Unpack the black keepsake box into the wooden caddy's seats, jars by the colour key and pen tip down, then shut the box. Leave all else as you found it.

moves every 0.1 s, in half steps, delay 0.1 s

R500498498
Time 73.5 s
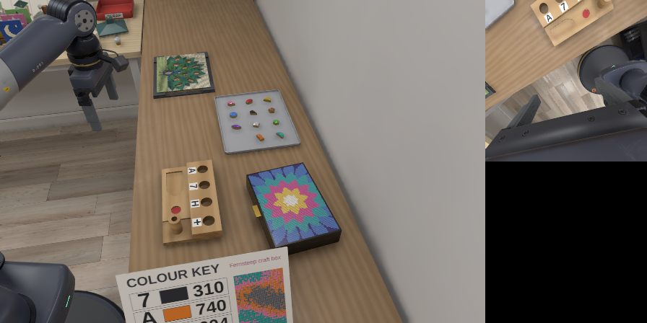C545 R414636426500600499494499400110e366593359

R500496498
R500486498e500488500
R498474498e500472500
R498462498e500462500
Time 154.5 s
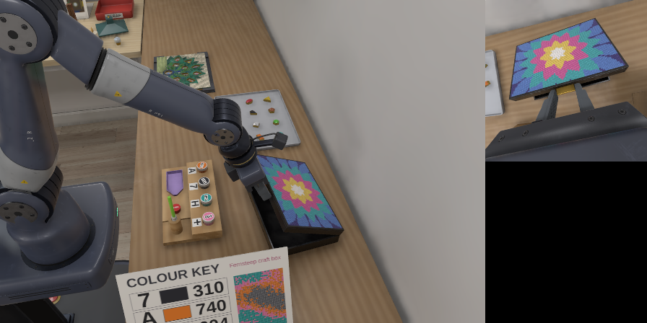C545 R504668389534594510529500404036e423556375

R483562494
R491546496
R494532498
R496522499499502502500
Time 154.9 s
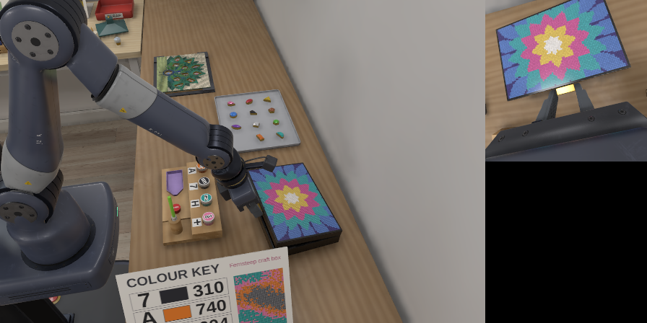C545 R501679388533594511529500404036e429559376

R498516499
R498508499
hold
hold
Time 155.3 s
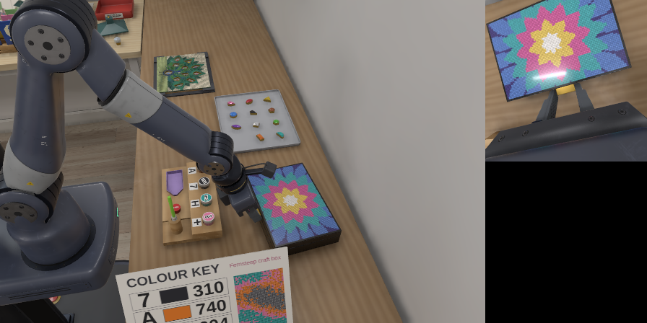C545 R501682388533594510529500404036e431560376

hold
R498500499500500500515
R498500499500500500509
hold
hold
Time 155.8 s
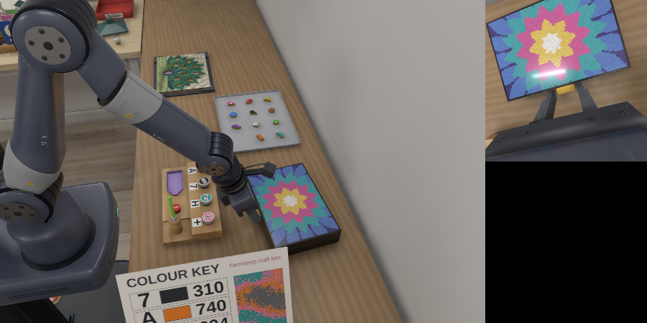C545 R500682388533594510529500404045e431560376

R499492497500500500515
R493482497
R485460494500500500530
R478436491
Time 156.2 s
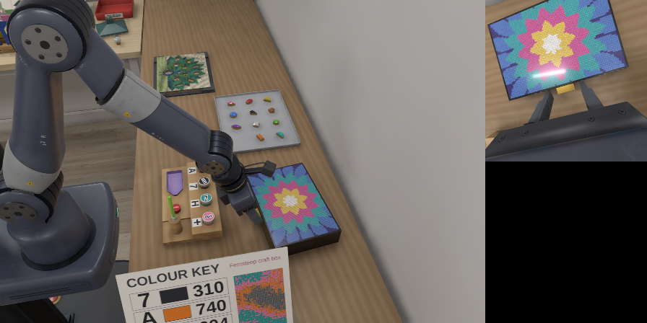C545 R499680387533594510529500404063e427558375

R471422491
R469414490
R472418489
R474428490
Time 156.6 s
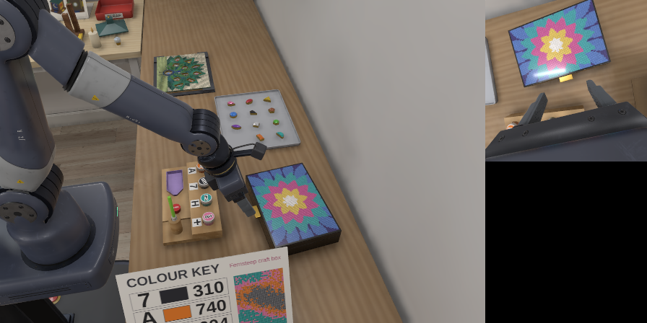C545 R494663386533594510529500404080e409551373

R481446495
R487464495
R493480497
hold
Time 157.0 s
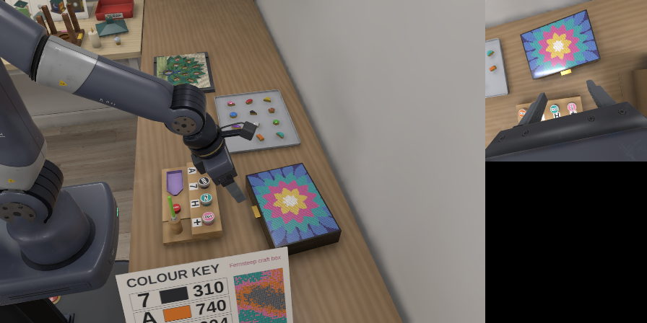C545 R490652384533594510529500404080e401550372

hold
hold
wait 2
R502500501
hold
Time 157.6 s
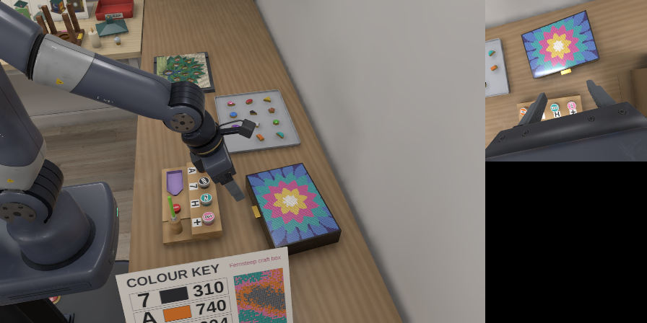C545 R490652384533594510529500404080e401550372

hold
hold
hold
hold
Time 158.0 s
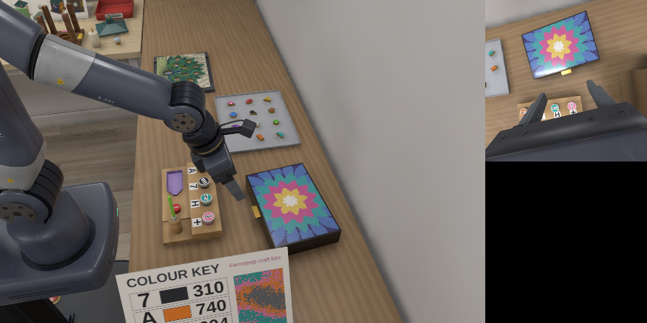C545 R490652385533594510529500404080e401550372

hold
hold
hold
hold
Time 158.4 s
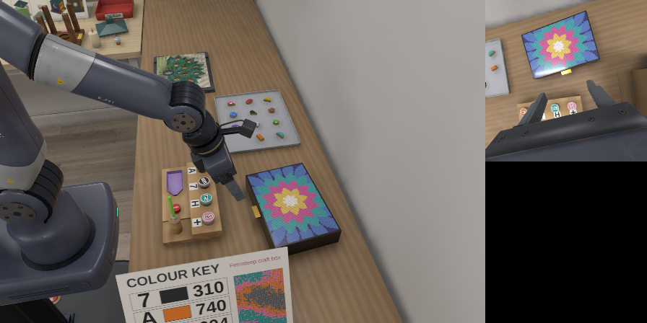C545 R490652385533594510529500404080e401550372

done
